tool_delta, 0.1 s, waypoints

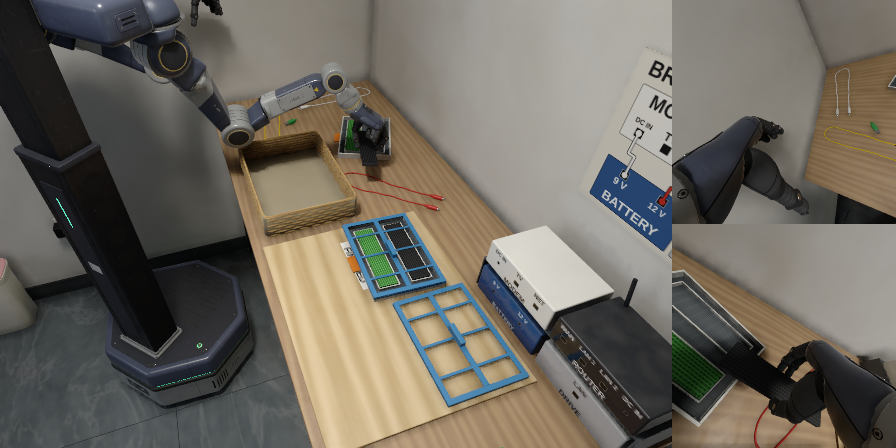R 92 717 1128, -6 100 -5, 100 6 5, 40, tips 15 18 125, 24 73 125, 6 73 125, -10 42 56, -22 42 51. L -402 446 1430, 0 100 0, -47 0 -88, 96, tips 15 12 123, 21 -106 124, 4 -106 125, -13 -107 122, -28 -104 102. Base. Camera 804, 0 68 73, 100 0 0

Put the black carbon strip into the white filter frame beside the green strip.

R579541519500499507486t501515498i499492498m500492498r501499500l501499501 L501500501500500500500 B501501500
